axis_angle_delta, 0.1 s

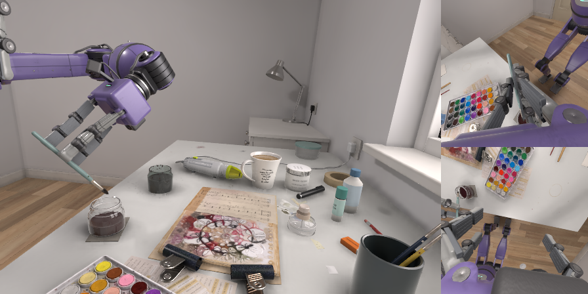R 547 -126 315, 0 0 -100, 0 -100 0, 128. L 517 93 194, -39 -69 -60, -86 52 -4, 7. Camera 834 -282 324, -11 96 -26, 99 13 5

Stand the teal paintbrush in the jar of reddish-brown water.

right position: 0.0 0.0 0.0
left position: -0.4 -0.2 0.0; rotation: -0.12 0.81 0.58 2.3; gripper: 0.0
